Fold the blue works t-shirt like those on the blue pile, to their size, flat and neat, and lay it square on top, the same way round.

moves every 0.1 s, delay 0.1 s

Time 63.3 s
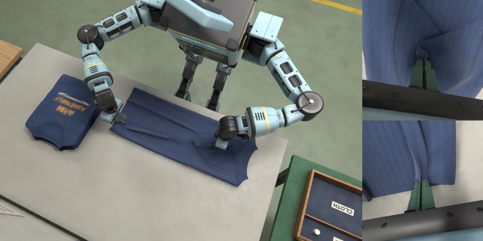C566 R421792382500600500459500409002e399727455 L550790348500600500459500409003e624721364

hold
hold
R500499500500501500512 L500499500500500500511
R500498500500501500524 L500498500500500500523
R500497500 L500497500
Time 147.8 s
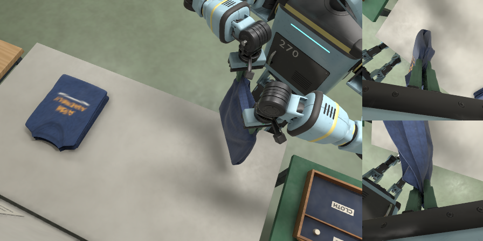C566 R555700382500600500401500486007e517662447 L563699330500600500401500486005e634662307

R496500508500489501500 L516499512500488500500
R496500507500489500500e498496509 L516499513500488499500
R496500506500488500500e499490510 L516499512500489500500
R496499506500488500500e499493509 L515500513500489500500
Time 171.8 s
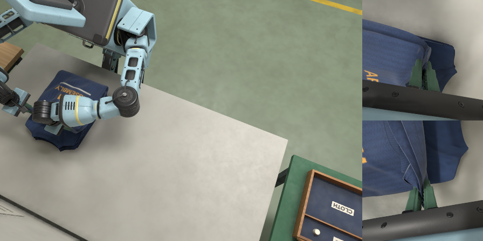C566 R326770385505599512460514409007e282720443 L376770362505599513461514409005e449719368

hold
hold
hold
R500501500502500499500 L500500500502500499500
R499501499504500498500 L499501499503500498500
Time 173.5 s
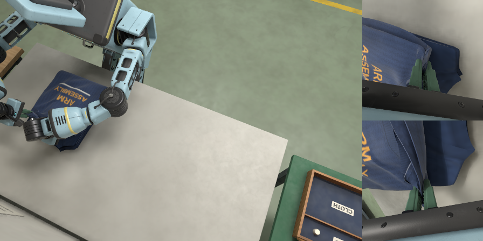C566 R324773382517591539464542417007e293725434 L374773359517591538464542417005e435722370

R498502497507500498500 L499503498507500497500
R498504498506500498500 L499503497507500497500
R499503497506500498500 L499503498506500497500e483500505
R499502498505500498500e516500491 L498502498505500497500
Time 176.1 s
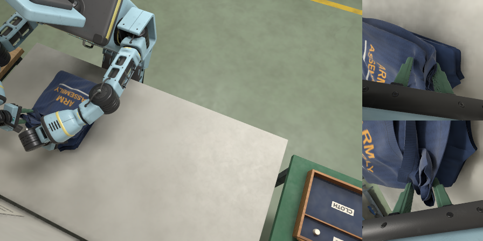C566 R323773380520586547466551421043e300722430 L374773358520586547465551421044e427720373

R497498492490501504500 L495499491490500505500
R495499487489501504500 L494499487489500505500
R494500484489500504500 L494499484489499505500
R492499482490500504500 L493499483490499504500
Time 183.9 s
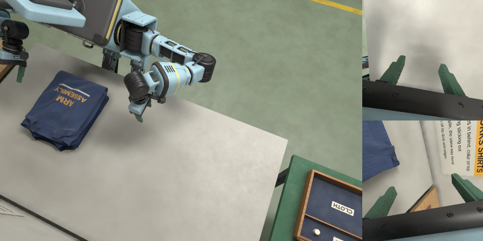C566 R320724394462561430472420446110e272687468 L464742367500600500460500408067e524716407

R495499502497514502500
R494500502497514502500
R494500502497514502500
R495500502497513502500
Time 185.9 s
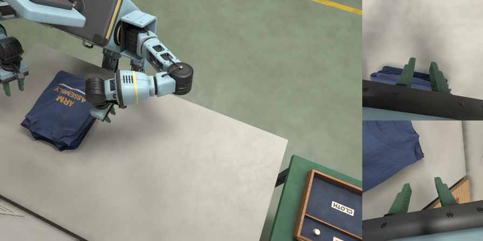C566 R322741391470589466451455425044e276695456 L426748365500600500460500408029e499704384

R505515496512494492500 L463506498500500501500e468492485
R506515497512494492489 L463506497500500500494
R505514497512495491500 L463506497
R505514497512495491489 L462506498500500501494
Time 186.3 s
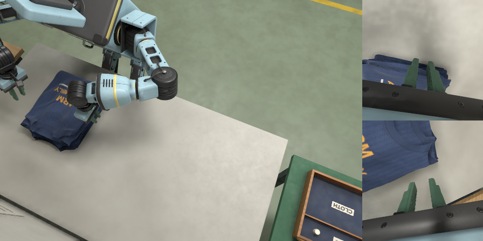C566 R324747390485597481454476415022e276700453 L410751364501600500460501408017e485701377

R505514497512494491500 L463506498
R505513496512494492500 L464506497
R502514495 L470510496
R499515493502499499497 L476513496499500500497e476502495
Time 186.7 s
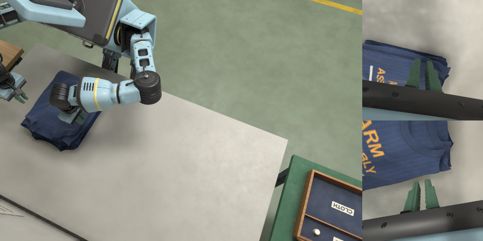C566 R326753388499600498459498409011e278705449 L394753363500600501460501408011e470701373

R498515492 L480514496e479503496
R499514492500500500500 L480514496e482504497
R499514492 L480515496e481506497
R498514492500500500494 L480515496500500501494e480507497
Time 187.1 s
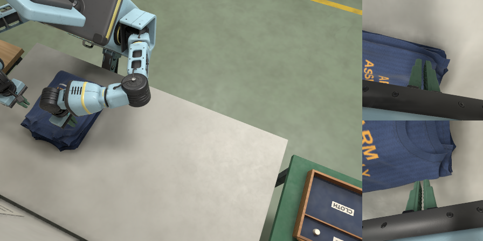C566 R325759385500600500460500408006e280709447 L384759362500600500460500408006e460702371

R498514492 L480514495
R498514492 L482514496
R499509495 L488508497500500500500
L496503499
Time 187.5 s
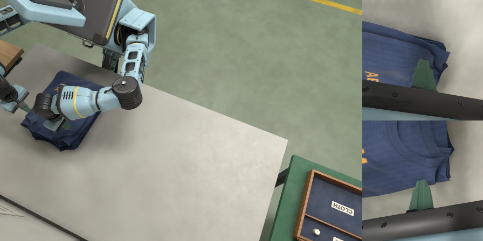C566 R324765381500600500460500408000e281712445 L376765360500600500460500408000e452705370

hold
hold
R500506500 L501506501
R500512501 L501512502500501500500
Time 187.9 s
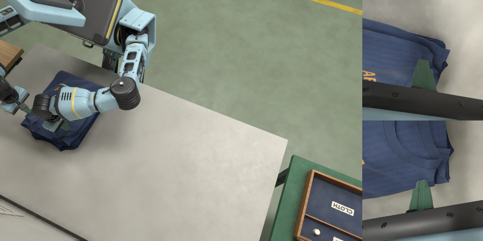C566 R325766381500600500460500408000e281713445 L375766360500600500460500408000e450706370

R500515501 L501515502
R500513501e498502502 L500513501
R500512501e498503502 L500512500
R500509500e498504502 L500510500
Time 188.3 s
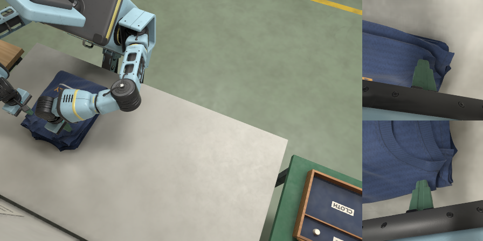C566 R324772382500600500460500408000e280715445 L375771360500600500460500409000e451708369

R500508499 L500508500
R500507499 L500508500
R500506500 L500506500
R500505500 L500505500
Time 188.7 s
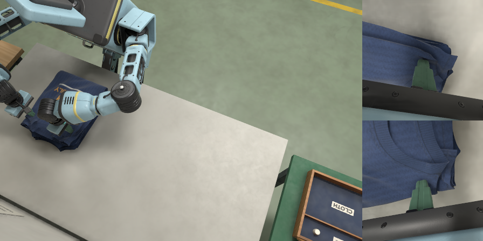C566 R324775381500600500460500408000e280717445 L375775360500600500460500409000e451710369

R500503500
hold
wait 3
R500501500 L500501500
R500502500 L500502500
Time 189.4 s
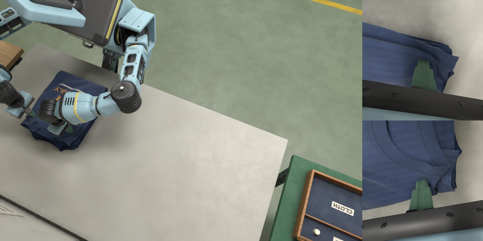C566 R324777381500600500460500408000e280717445 L375777360500600500460500409000e450711369

R500502500 L500502499
R500502499
R499501498 L499501498
R499500498 L499501498
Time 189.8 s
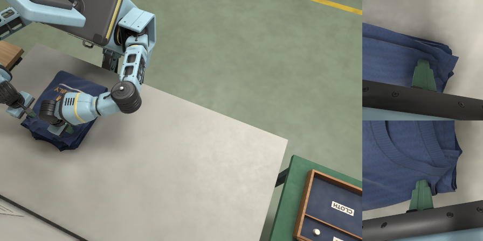C566 R324777381500600500460500408000e280718445 L375777360500600500460500409000e450711369

R499500498 L499501497
R498500497 L499500497
R498501496 L499500496
R498501497 L499500496
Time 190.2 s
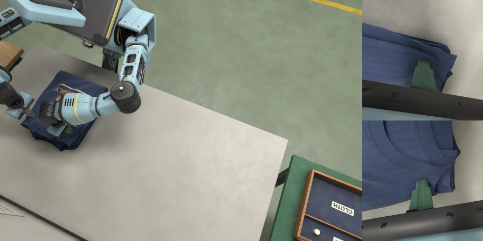C566 R324777380500600500460500408000e281718444 L374777359500600500460500409000e450711369

R498500497 L499501496
R498500497 L499501497
R498500497 L500501497
R498500497 L500500497
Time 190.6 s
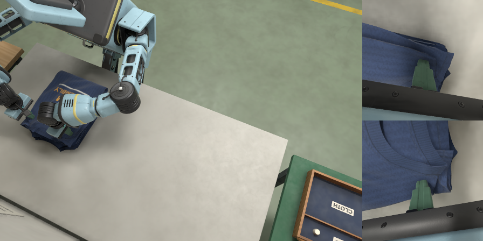C566 R323777379500600500460500408000e281718444 L374777358500600500460500409000e449712369

L500500497
R499501498 L499500498
hold
hold
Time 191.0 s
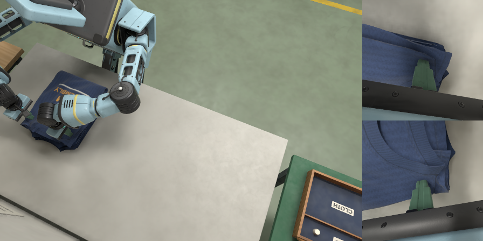C566 R322777378500600500460500408000e282718444 L374777357500600500460500409000e449712369

L500501499
hold
R500500500
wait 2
R500500499 L500500499
R499500498 L500500498
R498500497 L499500497
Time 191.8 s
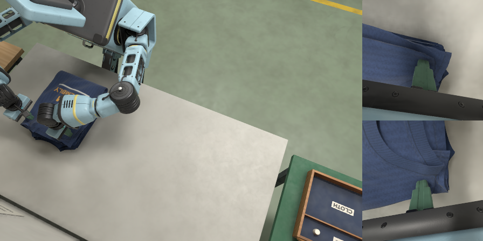C566 R322777378500600500460500408000e282718444 L374777356500600500460500409000e449712369

R498501497 L499501496
R498501497 L499501496
R498500496 L499501496
R498500496 L499500496
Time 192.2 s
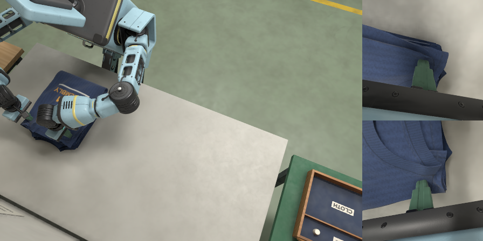C566 R321777377500600500460500408000e282718443 L374777355500600500460500409000e448712369

R498500497 L499500496
R498500497 L499500497
R498500497 L499501497
R499501497 L500501497
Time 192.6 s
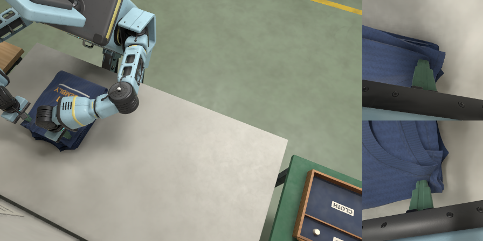C566 R321777376500600500460500408000e282718443 L373777354500600500460500408000e448712369

R499501498
L500500499
hold
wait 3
R500496499 L500497499
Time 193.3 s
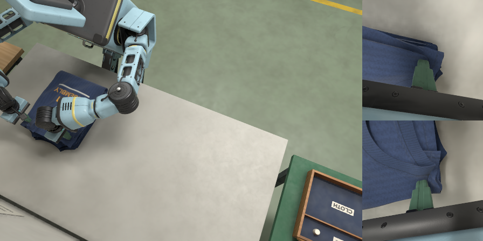C566 R320777375500600500460500408000e283719442 L373777353500600500460500409000e448712369

R500492499 L500493499
R500487500 L500488500
R500484501 L500483500
R500478501e499486502 L500478501e501485501
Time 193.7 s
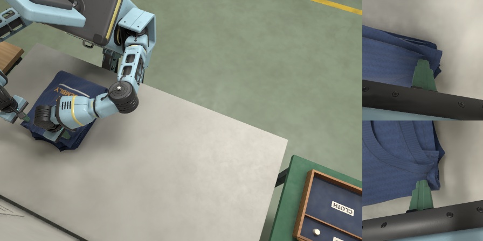C566 R320773375500600500460500408000e283717442 L373774353500600500460500409000e448711369

R500476501499500500516e499485503 L501476501500500500516
R500480501e500490501 L502480501
R500486501500500500531e500494501 L503485500500500500531
R501488502e500494501 L505487501
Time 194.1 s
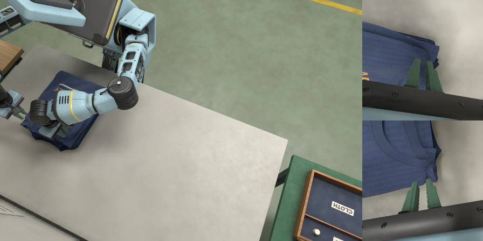C566 R320765375500600499460499408022e283712443 L374765353500600500460500409019e448705370

R501486503500500500518e500491501 L508485502500500500521
R501484504 L512484503
R501482505500500500517 L516484503500500500517
R501480507 L521484503
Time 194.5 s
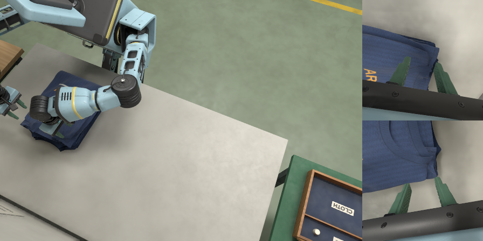C566 R321758377500600499460499408055e283709444 L378758354500600500459500409055e452702371

R502479509501500500517 L526483504500500499517
R502478511 L532484506
R503479512500500500517 L537485507500500500518
R503479513 L542487507
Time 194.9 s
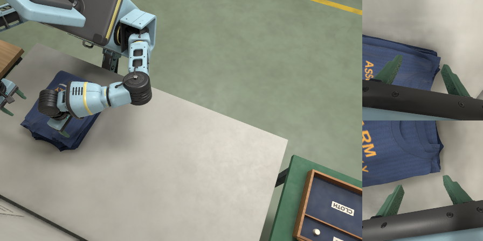C566 R322749381500600500460500408086e282705446 L390751356500600500459500409086e463700372

R504479515500500500517 L545487507500500500517
R504479516e496487509 L549489508
R504480516e496486510 L552490508
R504481517 L553492509
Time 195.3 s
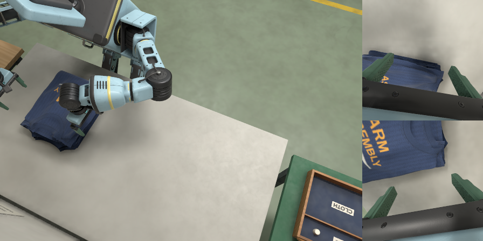C566 R323740387500600499460499408110e280700449 L410746359499600499460499409110e482700376

R504482517 L554494509
R504484517 L553495508e543509526
R504486517 L551496507
R504487516 L549496507
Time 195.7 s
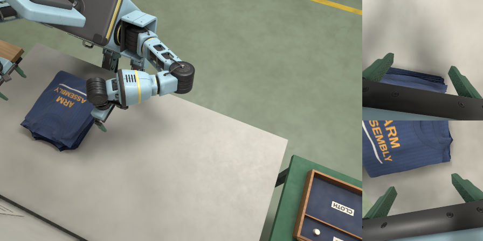C566 R325733394500600499460499408110e278696453 L433743362499600499459499409110e502704386

R504489514 L546497507
R503491513 L542498506
R503492512 L537499505
R503494511 L532500504
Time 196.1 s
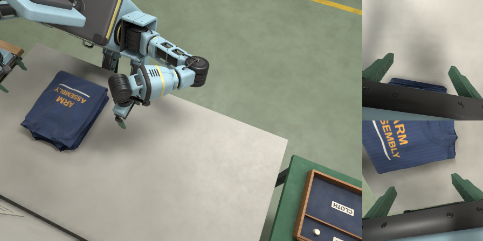C566 R327728400500600499460499408110e277694456 L452742365499600499459499409110e516710398

R502495509 L528500504
R501497508 L523499503
R501498506 L518499502
R501499503 L510500501
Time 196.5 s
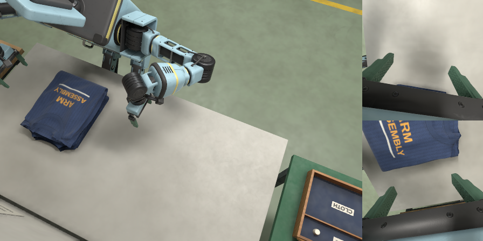C566 R328726404500600499460500408110e276693458 L463742367499600500459499409110e523715405

R501499501
hold
hold
hold
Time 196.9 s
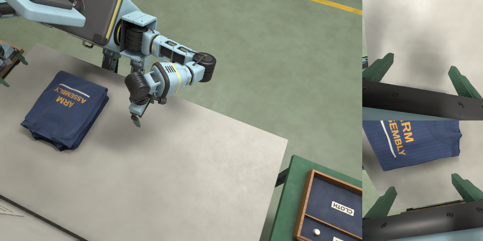C566 R328726405500600500460500408110e276692458 L465742367500600500459500409110e524716407

hold
hold
hold
hold
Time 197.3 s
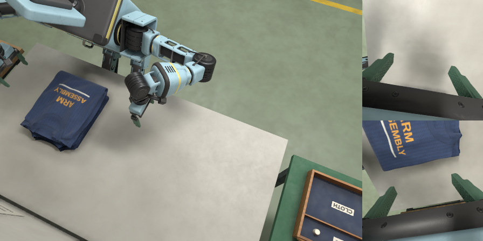C566 R328726405500600500460500408110e276692458 L465742367500600500459500409110e524716407

hold
hold
hold
hold
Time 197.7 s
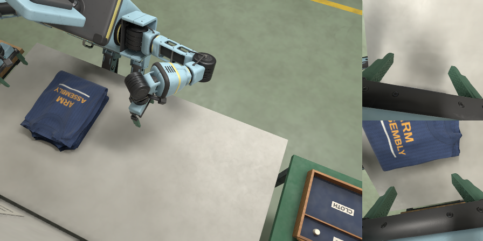C566 R328726405500600500460500408110e276692458 L465742367500600500459500409110e524716407

done
